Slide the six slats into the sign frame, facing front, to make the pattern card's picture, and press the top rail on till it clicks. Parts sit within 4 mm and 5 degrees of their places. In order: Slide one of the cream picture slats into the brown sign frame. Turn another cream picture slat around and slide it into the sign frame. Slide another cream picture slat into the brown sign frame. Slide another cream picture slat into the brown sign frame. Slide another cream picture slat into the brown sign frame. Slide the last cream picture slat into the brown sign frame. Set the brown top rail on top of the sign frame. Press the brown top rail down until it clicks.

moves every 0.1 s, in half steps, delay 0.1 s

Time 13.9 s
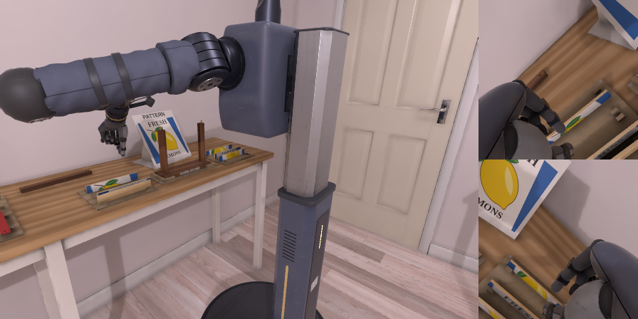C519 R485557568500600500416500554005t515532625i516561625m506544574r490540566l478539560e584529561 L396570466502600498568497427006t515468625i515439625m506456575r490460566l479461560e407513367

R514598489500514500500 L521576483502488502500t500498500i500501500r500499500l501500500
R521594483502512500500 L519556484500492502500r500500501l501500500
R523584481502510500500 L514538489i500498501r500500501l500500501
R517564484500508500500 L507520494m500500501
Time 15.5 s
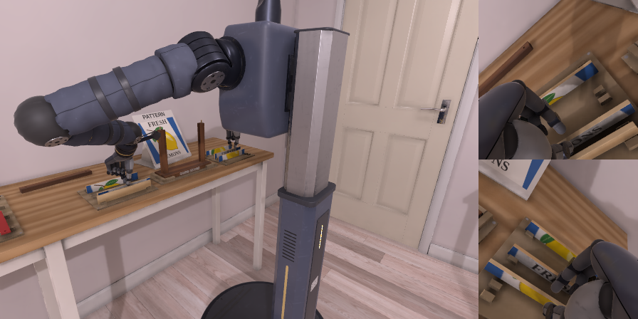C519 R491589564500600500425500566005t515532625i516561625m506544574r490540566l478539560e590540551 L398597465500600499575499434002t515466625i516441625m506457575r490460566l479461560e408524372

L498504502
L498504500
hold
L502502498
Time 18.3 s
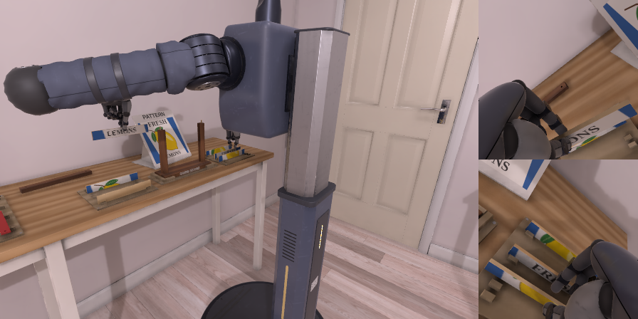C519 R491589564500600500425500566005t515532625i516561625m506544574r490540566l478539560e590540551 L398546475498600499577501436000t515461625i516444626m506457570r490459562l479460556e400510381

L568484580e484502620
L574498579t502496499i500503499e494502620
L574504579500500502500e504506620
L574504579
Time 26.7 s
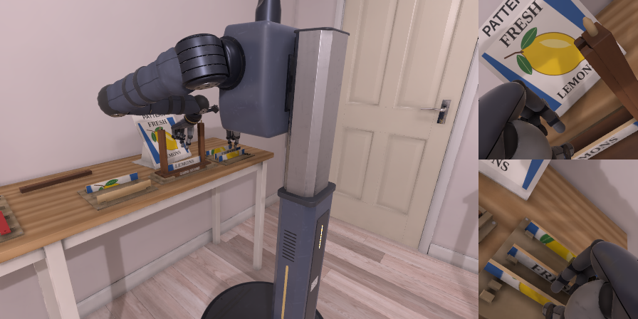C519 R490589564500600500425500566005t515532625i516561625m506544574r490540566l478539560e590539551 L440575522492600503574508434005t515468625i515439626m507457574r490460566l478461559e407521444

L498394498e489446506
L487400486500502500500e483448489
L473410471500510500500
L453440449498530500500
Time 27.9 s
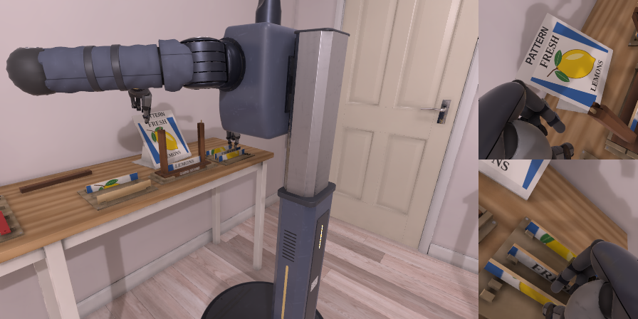C519 R491589564500600500425500566005t515532625i516561625m506544574r490540566l478539560e590540551 L411544489496600505516506401005t515468625i515439626m507457574r490460566l478461559e398502384

L454530446500560500500
L469532459498564500500
L482534471498566502500
L487536476498568502500
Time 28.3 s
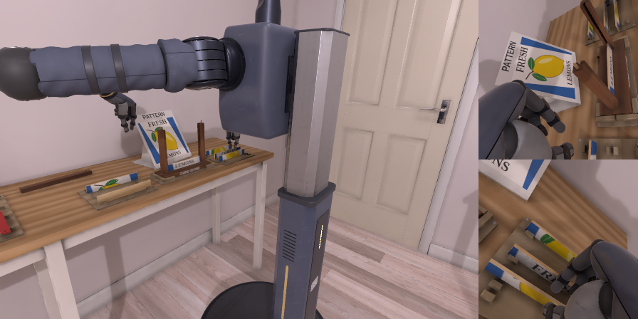C519 R491589564500600500425500566005t515532625i516561625m506544574r490540566l478539560e590540551 L400550476499600506472506404005t515468625i515439626m507457574r490460566l478461559e402503372

L489538478498568502500e488512533
L492540479498566502500
L494542481496566503500
L496546482496566503500
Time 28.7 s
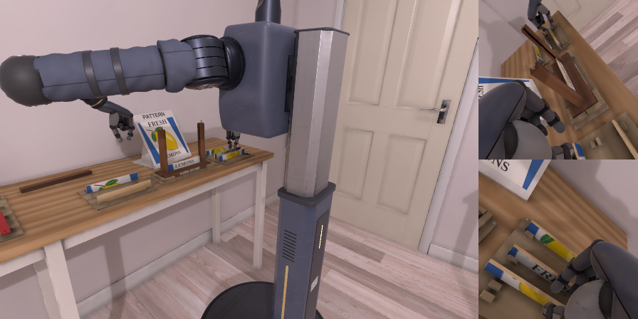C519 R490588564500600500425500566005t515532625i516561625m506544574r490540566l478539560e590540551 L398558471500600506429504430005t515468625i515439626m507457574r490460566l478461559e400507378

L497546484498566502500
L497546484498566502500
L496546482496566503500e493514553
L496546482496566503500e494510550
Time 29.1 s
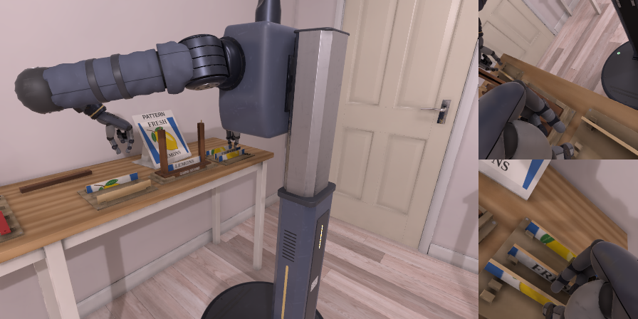C519 R490589564500600500425500566005t515532625i516561625m506544574r490540566l478539560e590540551 L397569467501600504404503473005t515468625i515439626m507457574r490460566l478461559e398512389

L497544484498564502500e496514550
L497544484498564502500e499514543
L496544482499566504500e500510539
L496544482499564504500
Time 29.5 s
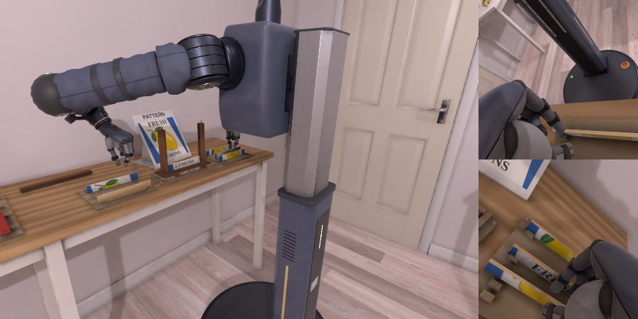C519 R491589564500600500425500566005t515532625i516561625m506544574r490540566l478539560e590540551 L397579463502600502402501522005t515468625i515439626m507457574r490460566l478461559e397515400

L497540484496558503500
L500532488498544502500
L500522492498530500500
L499510496498516500500
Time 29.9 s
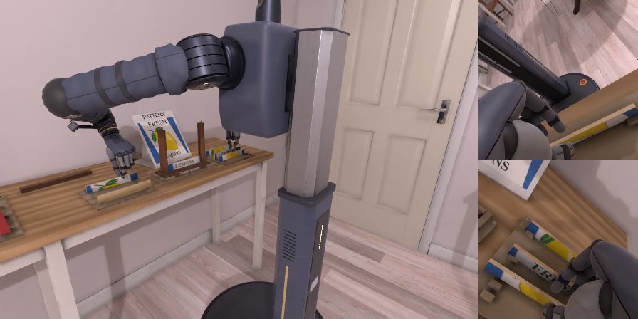C519 R491589564500600500425500566005t515532625i516561625m506544574r490540566l478539560e590540551 L396587460500600501420500560005t515468625i515439626m507457574r490460566l478461559e397517406

L500502498
hold
L500500500
L502502500
L507512494
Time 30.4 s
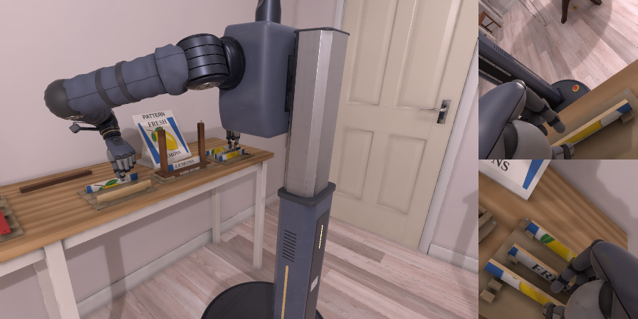C519 R491589564500600500425500566005t515532625i516561625m506544574r490540566l478539560e590540551 L396589459500600500425500566005t515468625i515439626m507457574r490460566l478461559e397518407

L514522489500502500500
L514530489
L509532492
L503530495
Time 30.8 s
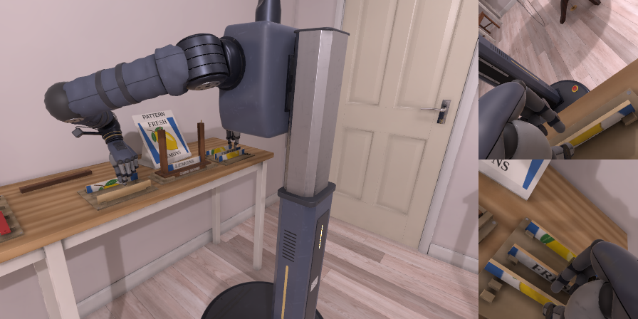C519 R491589564500600500425500566005t515532625i516561625m506544574r490540566l478539560e590540551 L398593458500600500425500567005t515468625i515439626m507457574r490460566l478461559e398520406

L500526498
L500518500
hold
hold
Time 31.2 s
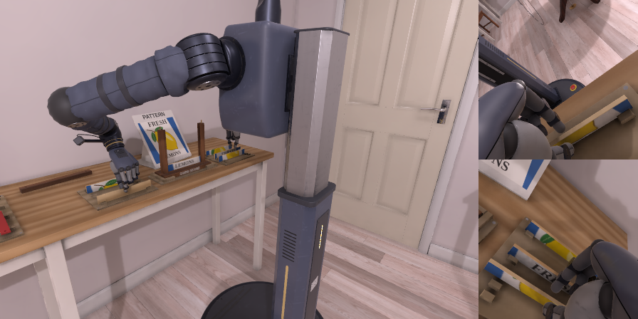C519 R490589564500600500425500566005t515532625i516561625m506544574r490540566l478539560e590540551 L399599457500600500425500566005t515468625i515439626m507457574r490460566l478461559e399522406

Lt500495500i501505500
Lt500494500i501506500
Lt500494500i501507500
Lt500494500i501507500
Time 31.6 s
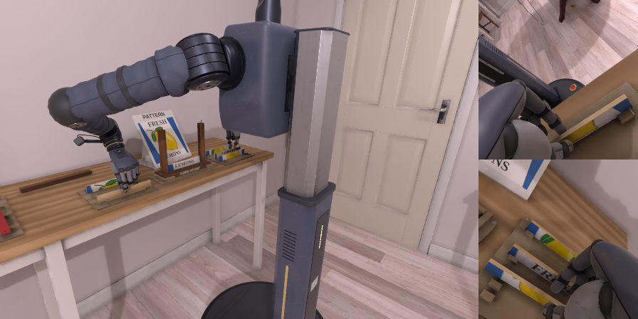C519 R491589564500600500425500566005t515532625i516561625m506544574r490540566l478539560e590540551 L399599457500600500425500567000t515464625i516443626m507457574r490460566l478461559e399522407

Lt500498499i500504499
Lt500496498i500504498m500500499r500500499l501500499
Lm500500498r500499498l501500498
Li500501499
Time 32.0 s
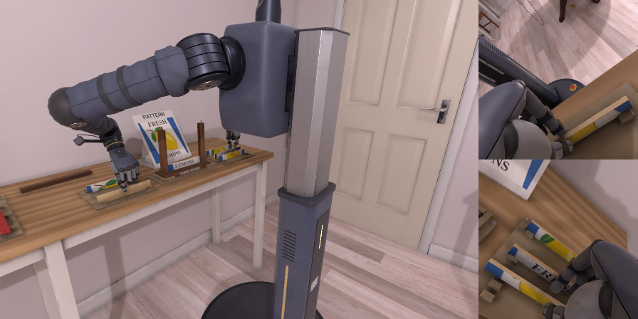C519 R491589564500600500425500566005t515532625i516561625m506544574r490540566l478539560e590540551 L399599457500600500425500566000t515464625i516447626m507457573r490460565l479461559e399522406

Lm500500498r500499498l500500498
L500498500
L500484500e496486499
L500464500
L500446502
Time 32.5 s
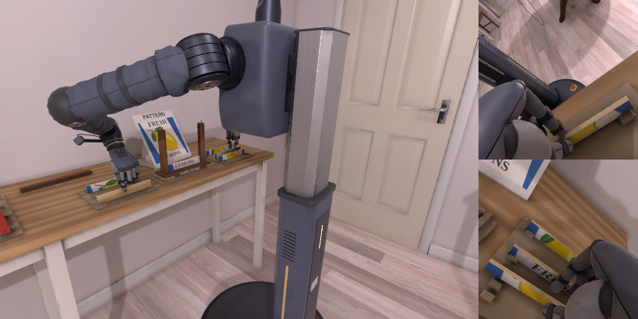C519 R490589564500600500425500566005t515532625i516561625m506544574r490540566l478539560e590539551 L399597457500600500425500566000t515464625i516447626m507457571r490459563l479461557e398521406

L500436502500498500500
L499440504500486500500
L498450509500470500500
L496454511500454500500
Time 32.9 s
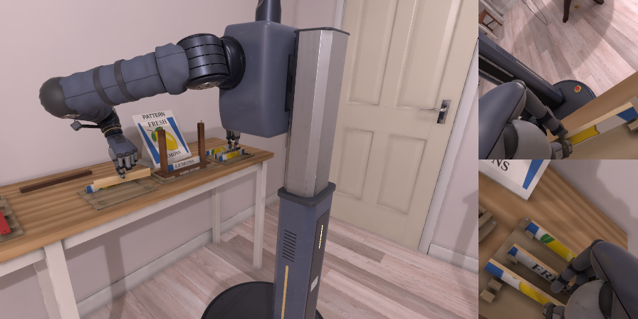C519 R491589564500600500425500566005t515532625i516561625m506544574r490540566l478539560e590539551 L399585458500600501422499563000t515464625i516447626m507457571r490459563l479461557e397516403

L497450513502440500500e496480472
L497448515502434500500e497476466
L497446517502434500500
L496446519502434500500
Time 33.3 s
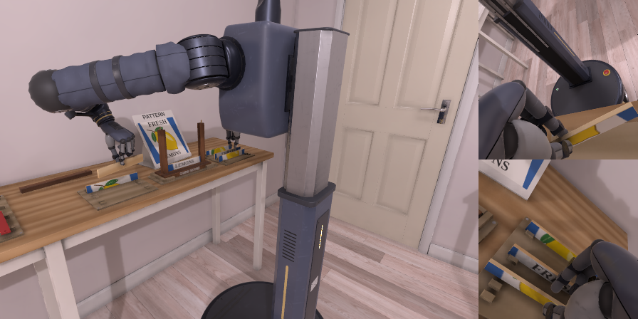C519 R490589564500600500425500566005t515532625i516561625m506544574r490540566l478539560e590540551 L398574461499600501403499526000t515464625i516447626m507457571r490459563l479461557e397512397

L495446517502432500500
L495444517502432500500t502494499i500500499m500500499
L495444517502434500500
L497446517502434500500e508474458
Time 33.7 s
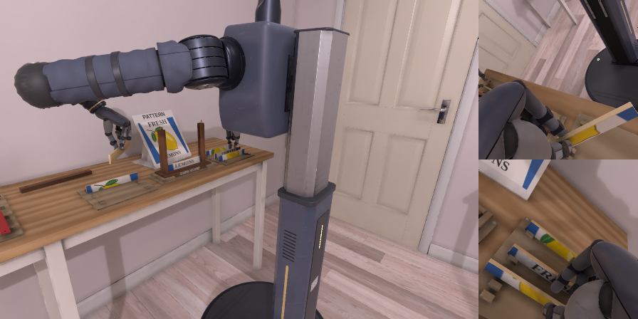C519 R490589564500600500425500566005t515532625i516561625m506544574r490540566l478539560e590540551 L397562465499600501403499475000t515464625i516447626m507457571r490459563l479461557e398508388

L500448518502434500500
L503452522502432500500
L505456525502432500500
L512460528502434500500
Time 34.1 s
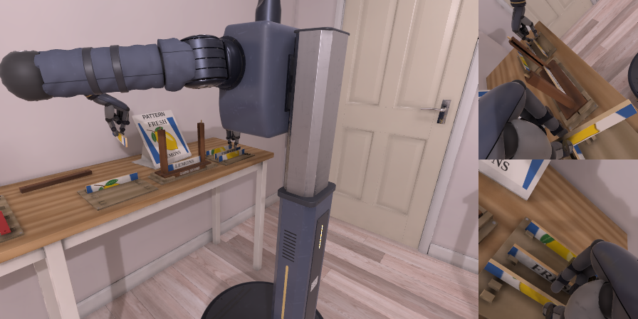C519 R491589564500600500425500566005t515532625i516561625m506544574r490540566l478539560e590539551 L396550469498600501428499431000t515464625i516447626m507457570r490459563l479461557e400503379

L519464535502434500500
L531468549500432500500e497480505
L546474562500432500500e488474531
L560486571500436500500
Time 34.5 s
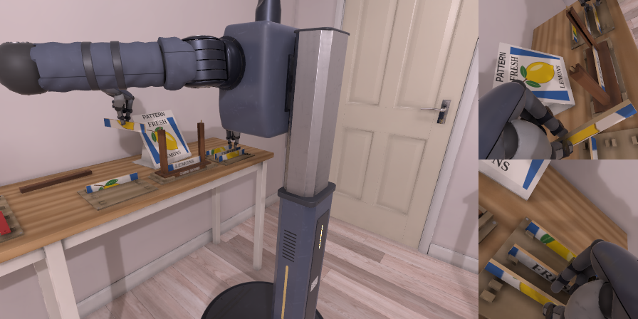C519 R491589564500600500425500566005t515532625i516561625m506544574r490540566l478539560e590539551 L400542477497600500471499404000t515464625i516447626m507457570r490459563l479461557e400500377

L567496576500440500500
L572502581500440502500
L572504581500438502500
L572502583502438502500
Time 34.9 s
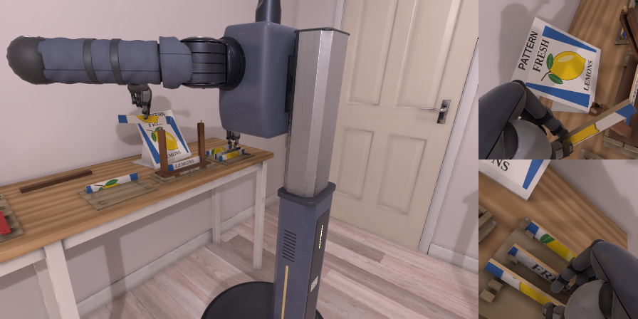C519 R490589564500600500425500566005t515532625i516561625m506544574r490540566l478539560e590540551 L416541496496600498522499403000t515464625i516447626m507457570r490459563l479461557e395496401

L574502583502438502500
L572504581500438500500e528492664
L569504576500442500500e545492656
L555506558500454502500e545500619
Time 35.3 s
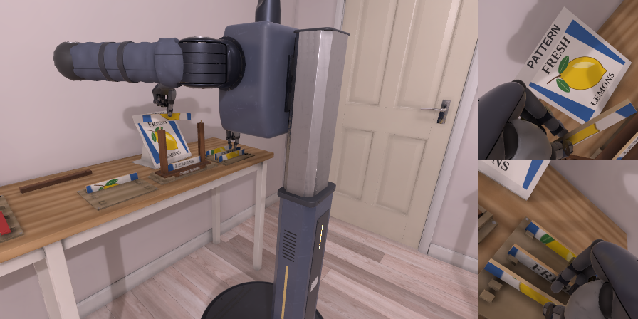C519 R490589564500600500425500566005t515532625i516561625m506544574r490540566l478539560e590540551 L430542512497600498559500419000t515464625i516447626m507457570r490459563l479461557e397496428

L536510537500468502500e537504578
L516518519500484500500e521508541
L506526507
L500522500
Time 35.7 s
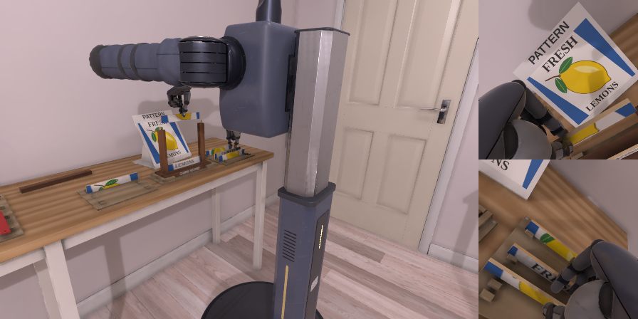C519 R491589565500600500425500566005t515532625i516561625m506544574r490540566l478539560e590540551 L438544522497600497578500437000t515464625i516447626m507457570r490459563l479461557e405496447

hold
hold
hold
L502502500502498500500
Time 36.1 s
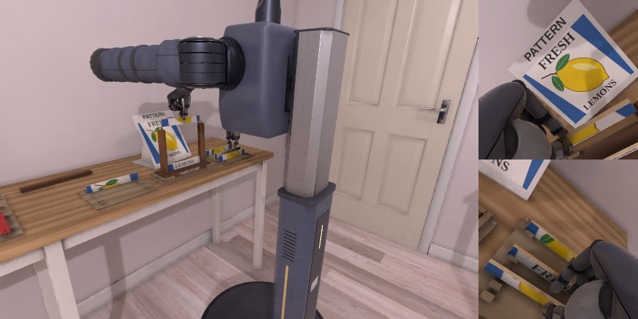C519 R490589564500600500425500566005t515532625i516561625m506544574r490540566l478539560e590540551 L438547522497600497578500437000t515464625i516447626m507457570r490459563l479461557e405498447

L504506499504498499500
L502506500
L500506500
L500508500
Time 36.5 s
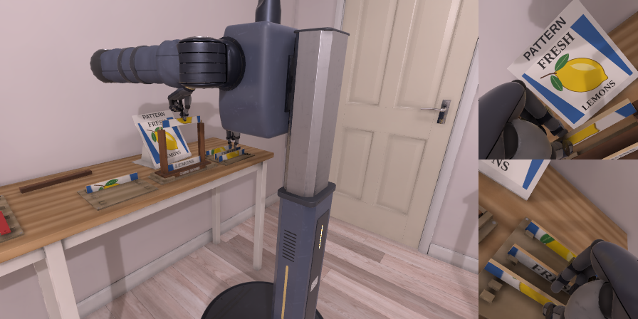C519 R490589564500600500425500566005t515532625i516561625m506544574r490540566l478539560e590540551 L439548522497600499578501438000t515464625i516447626m507457570r490459563l479461557e405499447

L500510500
L500512500
L500512500
hold
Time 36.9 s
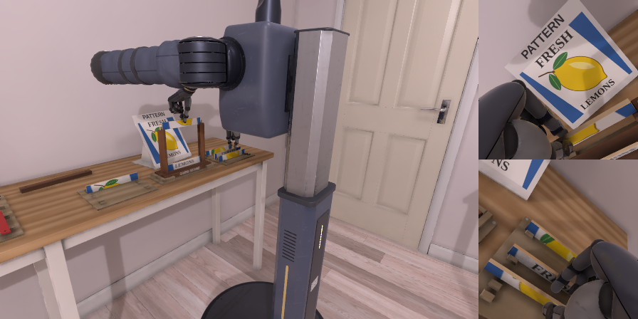C519 R491589564500600500425500566005t515532625i516561625m506544574r490540566l478539560e590540551 L439550522497600498578501438000t515464625i516447626m507457570r490459563l479461557e405500447

hold
hold
L500516500
L500534500
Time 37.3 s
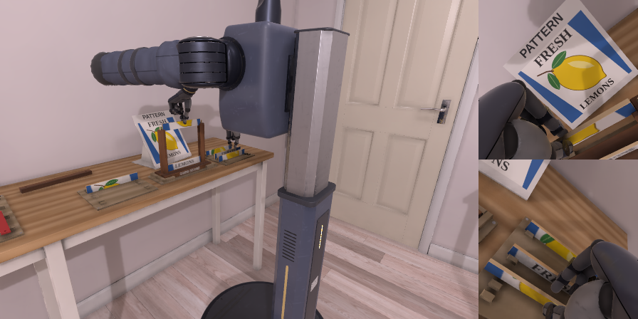C519 R491589564500600500425500566005t515532625i516561625m506544574r490540566l478539560e590540551 L439551522497600499578501438000t515464625i516447626m507457570r490459563l479461557e405501447

L500554498
L500568498502500500500e504530499
L500578498
R498502500 L500580500
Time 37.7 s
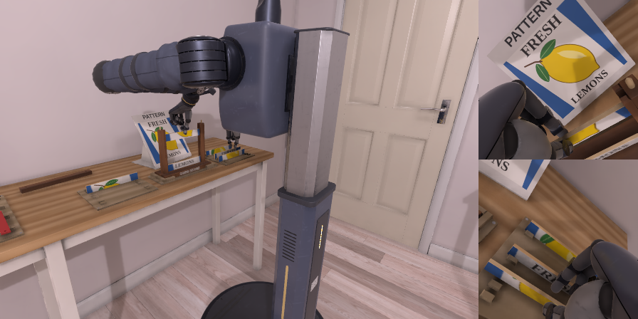C519 R490589564500600500425500566005t515532625i516561625m506544574r490540566l478539560e590540551 L439564522497600499578501438000t515464625i516447626m507457570r490459563l479461557e405506447

R493514506 L500580500
R486524511 L500574500
R488530511 L500558500e509526502
R491532508500502500500 L500540498
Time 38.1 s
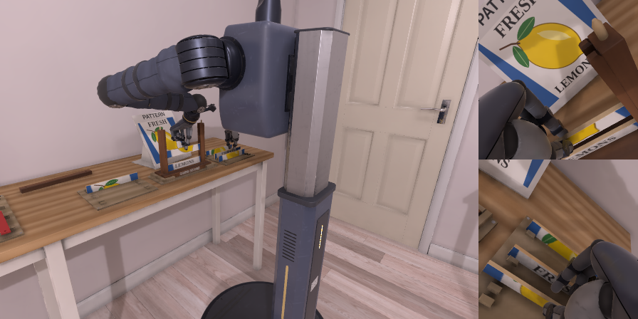C519 R488592566500600500425500566005t515532625i516561625m506544574r490540566l478539560e588542550 L439581522498600499578501437000t515464625i516447626m507457570r490459563l479461557e407516446

R496530503 L500528498
R500524500 L500520498
R502516498 L500510500
hold
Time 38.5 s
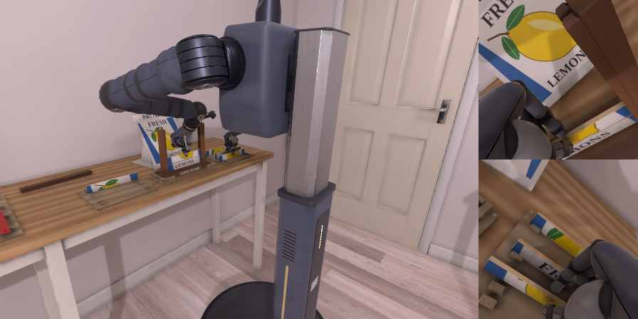C519 R488598566500600500426500567005t515532625i516561625m506544574r490540566l478539560e587545548 L439587522498600499578501437000t515464625i516447626m507457570r490459563l479461557e408519446

hold
Rt500505500i500497501 Lt500496499
Rt500506500i500496501 Lt500498499
Rt500506500i500495500 Lt500501500i500499500
Rt500506499i501492499 Lt500502500i499497501
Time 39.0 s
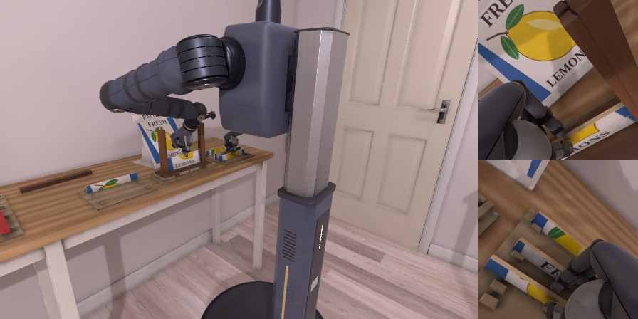C519 R488599566500600500426500567001t515535625i516559626m506544574r490540566l478539560e587546548 L439587522498600499578501437000t515465625i516447626m507457570r490459563l479461557e408520446

Rt500505500i501493499 Lt500503500i499496501
Rt500503499i501495499r500500499 Lt500504500i499494501
R500500500m500500498r500500498l501500498 Lt500505499i499491499m500500502r500500501l500500501
Rr500500497 Lt500501499i499492499m500500503r500500502l500500502
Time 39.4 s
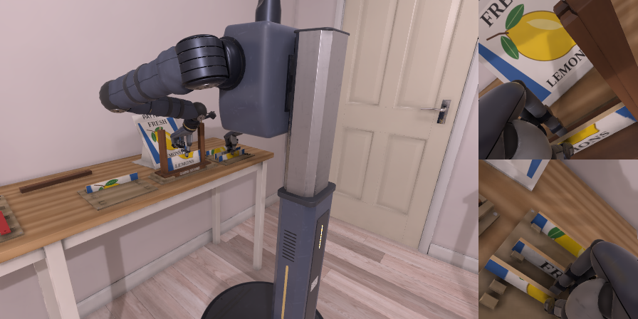C519 R488599566500600500426500567000t515538625i516555626m506544574r490540566l478539560e587545548 L439587522498600499578501437002t515468625i516445627m507457570r490459563l479461557e408520446

Ri500497499m500500497l501501498 Li499495499m500500503
Lt500498500i500498500m500500502r500500502l500500502
Lt500498500r500501501
hold
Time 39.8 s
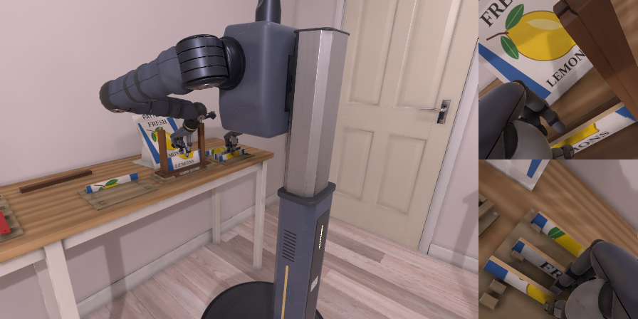C519 R488599566500600500426500567000t515537625i516555626m506544571r490540563l479540557e587546548 L439587522498600499578501437007t515469624i515438626m507457573r491459565l479461559e408520446

hold
R500482500 L500482500
R500464500 L500460500
R498446500 L500434500m500500501
R498434500 L500412500e488450502
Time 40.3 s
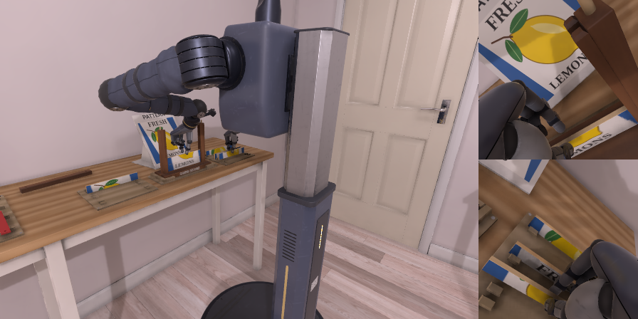C519 R488595567500600500426500567000t515538625i516555626m506544571r490540563l479540557e587544549 L439583522498600499578501438006t515468624i516438626m507457574r491460566l478461559e408518446

R496426501 L500398500e489438504
R492420502 L500392498e490438502
R489408504500502500500 L492394493
R485398505502502498500 L483400487
